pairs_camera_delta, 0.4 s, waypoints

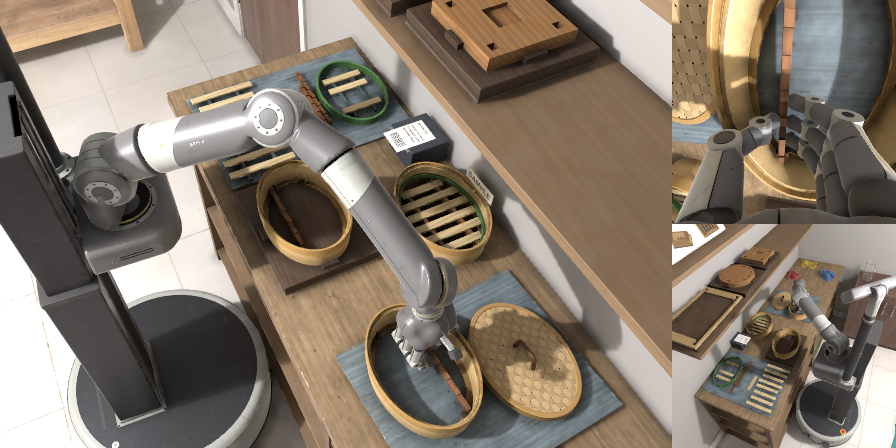R 190 255 1404, 10 55 83, -88 44 -18, 5, tips 0 -16 176, 30 12 178, 0 12 178, -30 12 179. Base. Camera 2134, 0 -61 -79

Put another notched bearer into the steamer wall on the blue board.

position x=-2 y=+3 z=+3 rotation rx=+0.0 ry=+0.1 rz=-0.1 grip=-5 thumb thumb_x=+0 thumb_y=+11 thumb_z=-4 index index_x=+0 index_y=-5 index_z=-2 middle middle_x=+0 middle_y=-6 middle_z=-2 ring ring_x=+0 ring_y=-5 ring_z=-2 | base forward=+0 left=+0 turn_left=+0.0
